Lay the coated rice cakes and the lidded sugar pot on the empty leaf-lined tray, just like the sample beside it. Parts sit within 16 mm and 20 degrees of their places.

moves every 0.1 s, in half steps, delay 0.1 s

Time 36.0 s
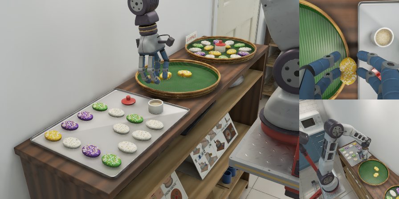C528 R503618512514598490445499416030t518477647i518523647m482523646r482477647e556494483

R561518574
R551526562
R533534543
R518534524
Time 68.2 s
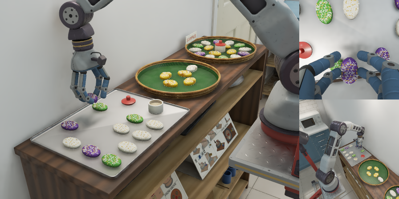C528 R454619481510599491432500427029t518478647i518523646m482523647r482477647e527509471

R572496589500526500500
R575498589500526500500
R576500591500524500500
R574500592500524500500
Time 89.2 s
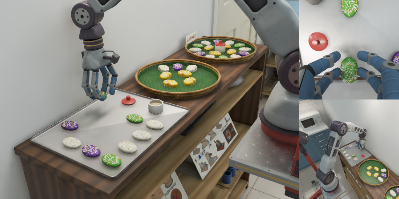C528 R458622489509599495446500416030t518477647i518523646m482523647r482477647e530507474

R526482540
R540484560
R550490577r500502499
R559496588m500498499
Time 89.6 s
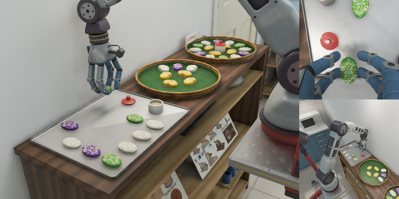C528 R463619496508600495446500416030t518477647i518523646m482523647r482477647e534505477

R561498594
R564498595
R563500593
R563498593
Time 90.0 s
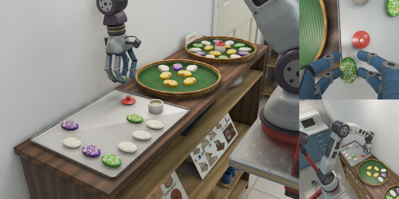C528 R475619515508599494445500416030t518477647i518523646m482523646r482477646e541503485

R561500594
R562500596
R562504596
R563506593
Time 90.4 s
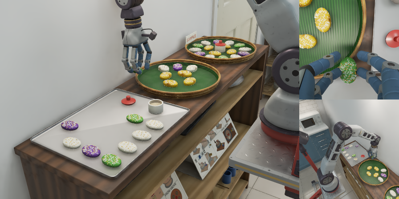C528 R487618534508599494446500416030t518477647i518523646m482523646r482477646e547502494

R558516587r500501500
R551526575m500498500
R537534557
R521534534
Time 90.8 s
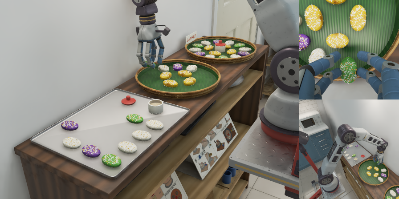C528 R498622552508599494446499416030t518477647i518523646m482523646r482477647e550504503

R509530515
R504516505r500502499
hold
hold
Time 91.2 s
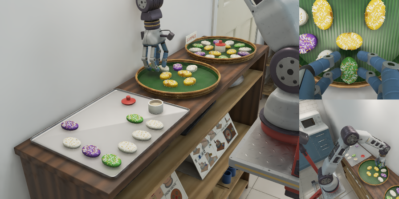C528 R501627557508599494446500416030t518477647i518523646m482523647r482477647e550507507

hold
R499508498500502500500
R497516500
R498522501
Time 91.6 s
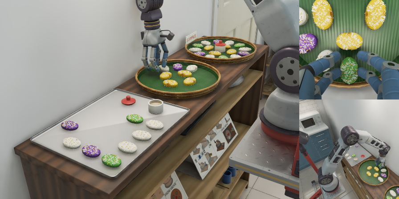C528 R501628557508600495445500416030t518477647i518523646m482523647r482477646e550507507

R500520500
R500516500
R500510500
R500506500r500502500
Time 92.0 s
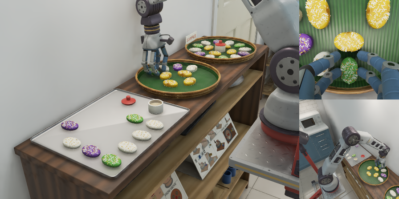C528 R501632557508599494445500417030t518477647i518523646m482523647r482477646e548509509

hold
hold
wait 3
Rt500498500i500501500m500500499r500499500
Rt500495500i500505500m500504500r500496500
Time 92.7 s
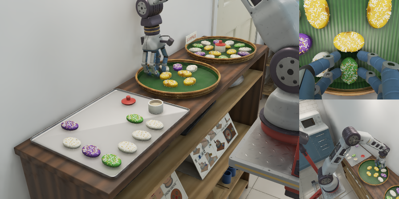C528 R501632557508599495445500417030t518477647i518523646m482523647r482477647e548509509

Rt500495500i500506500m500506500r500494500
Rm500506500r500494500
Ri500502500m500503500r500497500
Rt500499500
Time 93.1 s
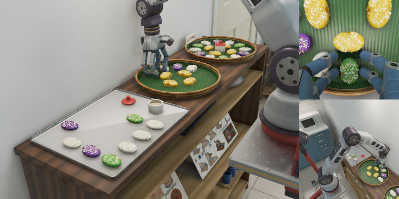C528 R501632557508599494445500417041t518472647i518528646m482529647r482471647e548509509

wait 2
R500480500t500498500i500502500m500501500r500499500
R499460496
R490444477
R477442454500498500500m500501500
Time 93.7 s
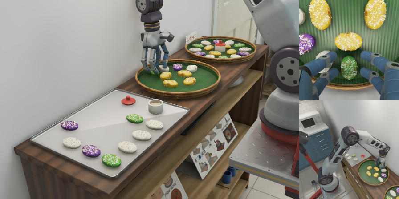C528 R501627556508600495445500417044t518470647i518530647m482530646r482470647e549508508

R463452427
R454470409499498498500
R450488400
R450494400
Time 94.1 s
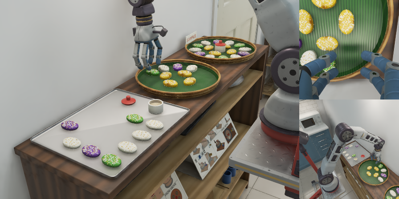C528 R494619541509599495446500416045t518469647i518530647m482530646r482470647e550502498

R451498399499500498500
R448500398498498497500
R448500398
R448500398497498500500
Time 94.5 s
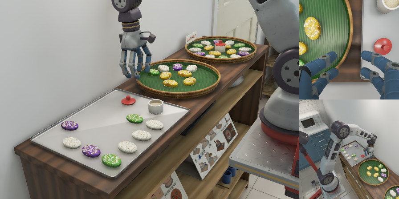C528 R484618520511599494447501415045t518469647i518530647m482530646r482470647e546500488

R451500399
R450500400
R450500400499498498500
R448500398
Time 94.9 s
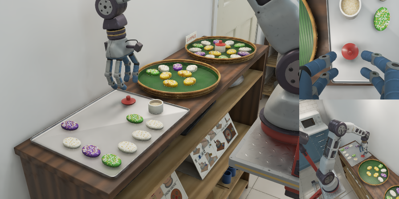C528 R474618499511599494447501415045t518469647i518530647m482530646r482470647e541501479

R450502397497498500500
R450500397497500500500
R448500398497500500500
R450500400499498498500
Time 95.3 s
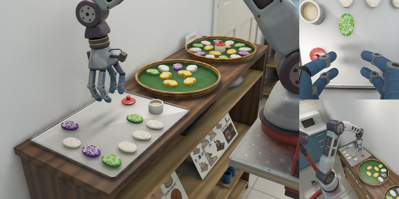C528 R464618478512599493448501415045t518469647i518530647m482530646r482470647e535503470

R450500400497498500500
R448502398497498500500
R450506400
R451512401499500498500
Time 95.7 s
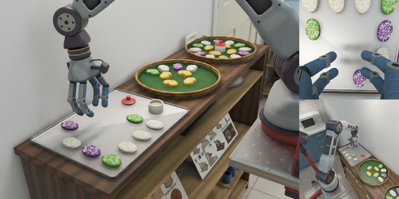C528 R454619457513599493449500414045t518469647i518530647m482530646r482470647e528507461

R457522412499500498500
R463532427499498498500
R477536452497498500500
R488536474
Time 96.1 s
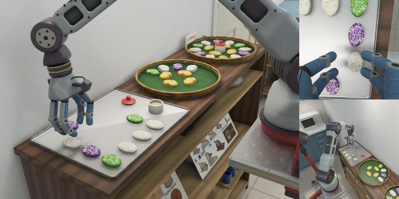C528 R446624440515599493450501413045t518469647i518530647m482530646r482470647e521515453

R495524491
hold
hold
hold
R503508500500502500500
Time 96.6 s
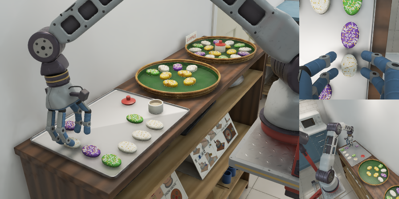C528 R445628438515599492450500413045t518469647i518530647m482530646r482470647e518518451

R504518499
R504522499500502500500
R502520499
R500516500
